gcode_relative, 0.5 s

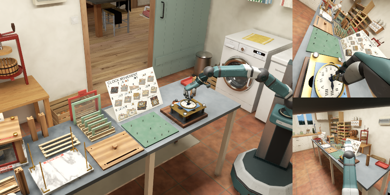R 475 -620 157, 0 0 -100, 54 -84 0, 0, tips 16 39 125, 21 52 126, 4 51 126. Base. Camera 2038 14 1186, -72 -46 -53, -55 83 3

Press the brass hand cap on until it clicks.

G91 G1 X-0.2 Y0.0 Z-15.9 A-0.1 B0.1 C-0.1 S0.0
M100 (thumb) 2.7 25.8 -12.1
M100 (index) -2.3 -18.7 -9.2
M100 (middle) 0.9 -9.0 -4.3
